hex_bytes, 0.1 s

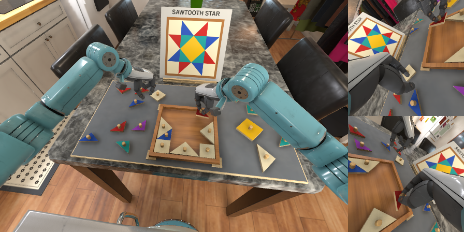R 101 428 372, -1 100 3, -52 -3 85, 0, tips 15 35 124, 16 57 125, 7 45 63. L -109 436 460, 0 100 0, -78 0 -63, 10, tips 15 -29 124, 16 -64 125, 6 -44 74. Base. Camera 1417, 0 78 62, 100 0 0

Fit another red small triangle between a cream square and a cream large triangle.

88A7328097FC7FF779FE78008008008008008008008008007177E58107FD8088CAE588008008007FA7F2800800800800800800800
